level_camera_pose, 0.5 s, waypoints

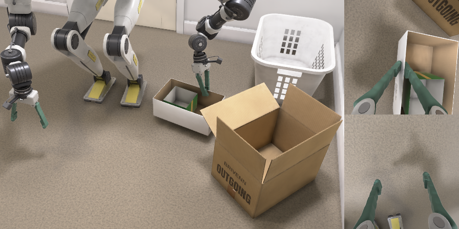R -599 983 1091, -12 99 2, -97 -12 19, 124. L 167 1031 1348, 20 93 -31, -53 -16 -83, 1. Camera 1176, 0 66 76, 100 0 0
R350746523488599502403488519124 L542758587520593469447484417001

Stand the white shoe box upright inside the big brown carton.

L553709588505597478444485418000
